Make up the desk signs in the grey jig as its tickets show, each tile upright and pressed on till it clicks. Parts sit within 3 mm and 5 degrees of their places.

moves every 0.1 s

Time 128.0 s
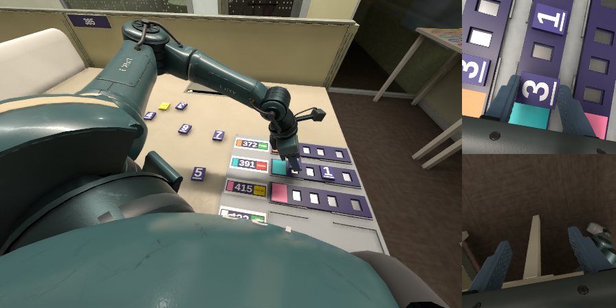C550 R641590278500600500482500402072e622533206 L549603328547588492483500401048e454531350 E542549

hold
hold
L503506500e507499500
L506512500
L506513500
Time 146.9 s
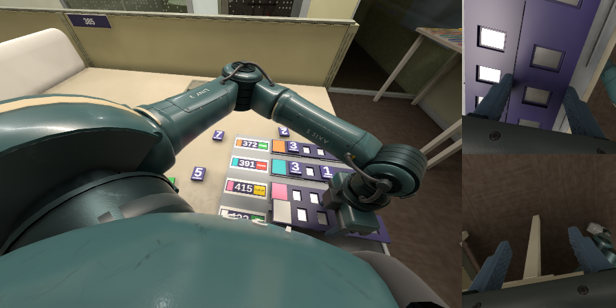C550 R641590278500600500482500402072e622533206 L558606286500600500483500402063e503545337 E542549

L495503482496500504500
L495506483496500504500
L497507489496500504500
L499507495
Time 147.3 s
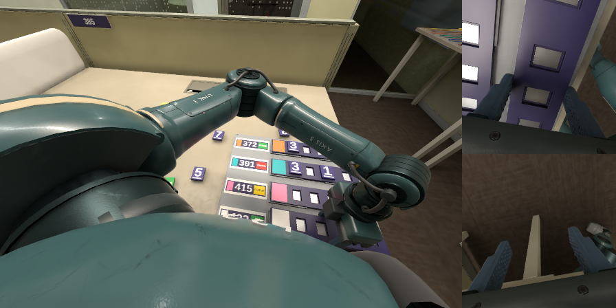C550 R641590278500600500482500402072e622533206 L556608280495600495483494402063e505548335 E542549

L501505498
L502503499
L503501500500500499500
L502503500499500497500
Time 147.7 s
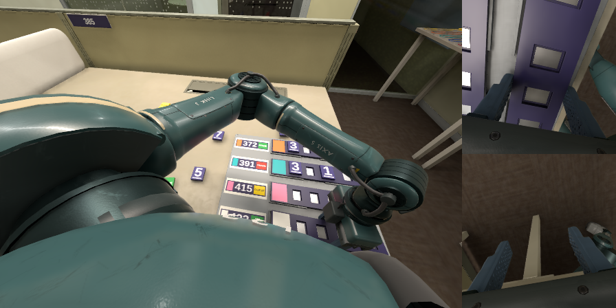C550 R641590278500600500482500402072e622533206 L557611279494600494483493402063e506550334 E542549

L500505501499500496500
L500504502500500497500
L500502504501500499500
L499502503504500500500
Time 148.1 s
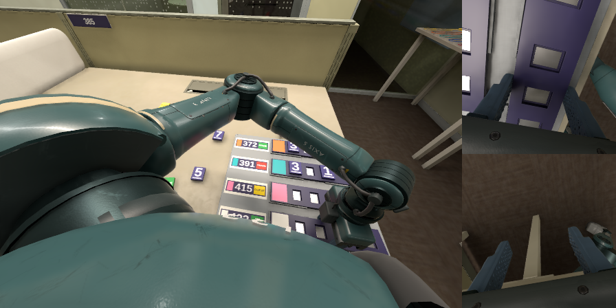C550 R641590278500600500482500402072e622533206 L557613280499600493482493402063e504551335 E542549

L499503501507500499500
L499503501506500499500
hold
hold
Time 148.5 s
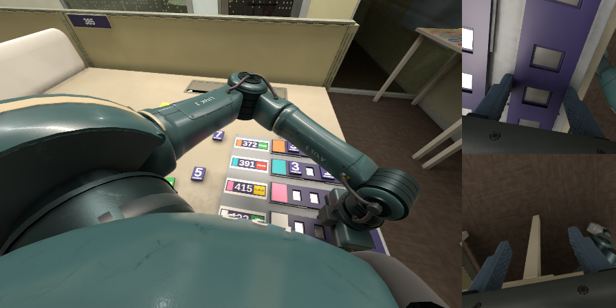C550 R641590278500600500482500402072e622533206 L557613280500600500482500402063e506550334 E542549

L500500500
L500500500500500500510
L500499500500500500509
hold
L500500500
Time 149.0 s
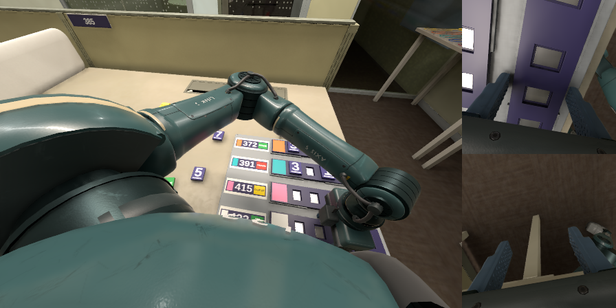C550 R641590278500600500482500402072e622533206 L557613280500600500482500402072e506549334 E542549

L500499500
L500492500
L498483502
L493475510500498500500
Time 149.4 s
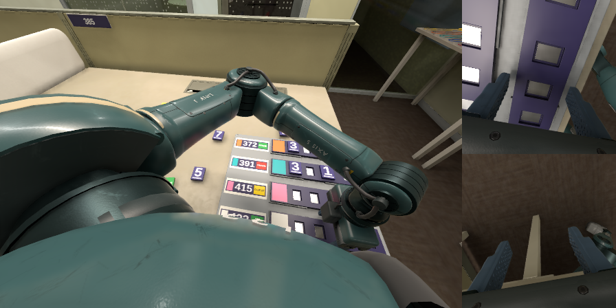C550 R641590278500600500482500402072e622533206 L556608281500600500483500402072e505548335 E542549

L486471519500495500485
L478476530500491500500
L471486538500489501500
L468493541500488501500
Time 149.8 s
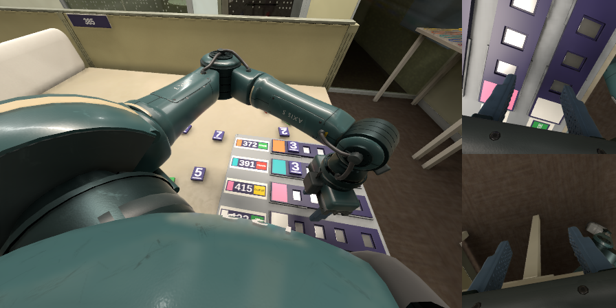C550 R641590278500600500482500402072e622533206 L548600292500600500494500400057e492542343 E542549

L466498541500488500500
L465500540500488500500
L464500538500487500500
L463500537500487500500
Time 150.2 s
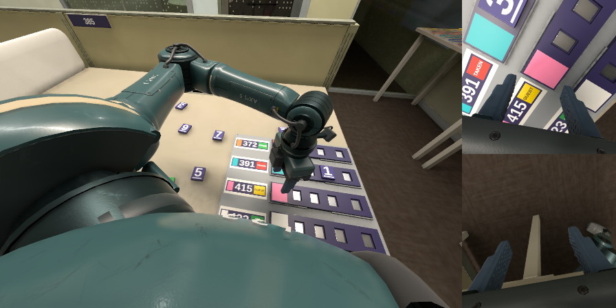C550 R641590278500600500482500402072e622533206 L533599310500600500513500401057e469542350 E542549

L462500536500487500500
L460500535500487501500
L459500534500487501500e444494493
L458500532500486500500
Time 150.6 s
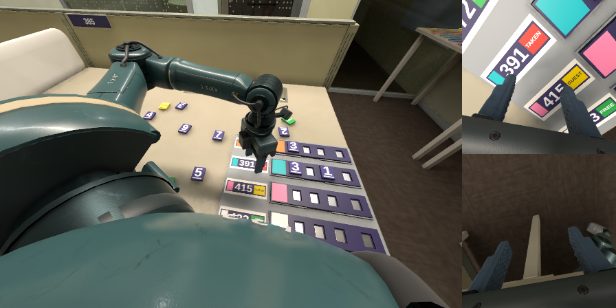C550 R641590278500600500482500402072e622533206 L513599327500600500535500406057e443541349 E542549

L457500530500486500500
L456501528500486500500
L455500527500486501500
L454500525500486501500
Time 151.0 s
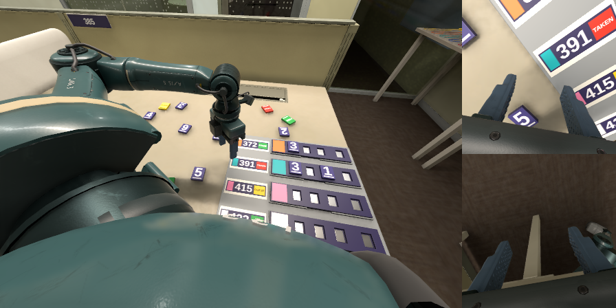C550 R641590278500600500482500402072e622533206 L496599338500600500552500415057e420540340 E542549

L452500523500485500500
L451500521501485500500
L451500519501486500500
L451501516500486500500
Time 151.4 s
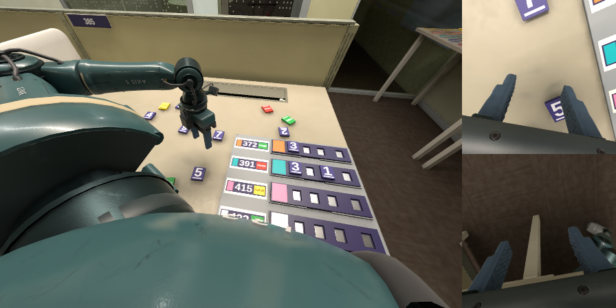C550 R641590278500600500482500402072e622533206 L471599348500600500571500430057e402538325 E542549

L449501514500486500500e470498464
L448500512500486501500
L448500510500485500500
L448500507500485500500
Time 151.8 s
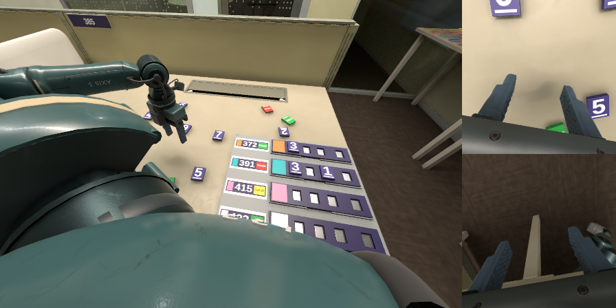C550 R641590278500600500482500402072e622533206 L448599353500600500585500447057e390536308 E542549

L448500506500486500500e484498464
L448501504500486500500e487501465
L447501501500486500500
L447500499500487501500
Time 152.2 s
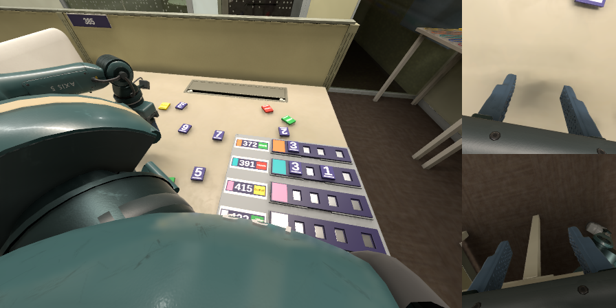C550 R641590278500600500482500402072e622533206 L425599354500600500594500466057e384536292 E542549

L447500498500487501500
L448501496500487500500e495501472
L448501493500487500500
L448500492500487500500
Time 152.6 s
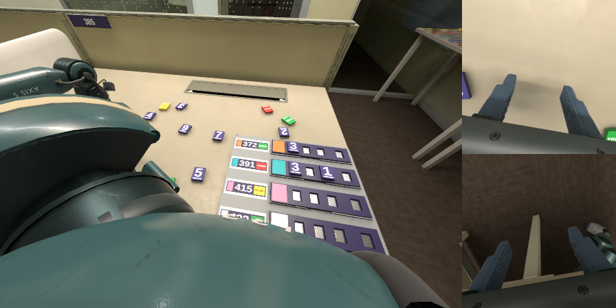C550 R641591278500600500482500402072e622533206 L402600351500600500599500485057e382536280 E542549

L448501491499487500500
L448502489500488500500e499502481
L449503488500488501500e500504483
L453508488500489501500e500503488
